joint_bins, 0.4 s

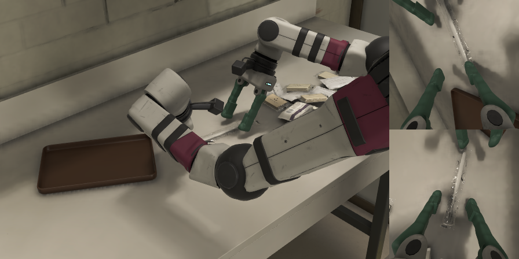R joints 56 -11 49 27 -85 -56, 571 37 29, 8 51 -86, 99 -15 0, 54. L joints 39 23 59 -130 72 -117, 606 170 42, 43 -44 -79, -77 27 -58, 46. Torso joints 819. Camera -179 759 663, 66 -53 -54, -64 -76 -5

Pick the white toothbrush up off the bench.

130 128 119 129 135 125 137 128 126 121 128 122 123 116 128
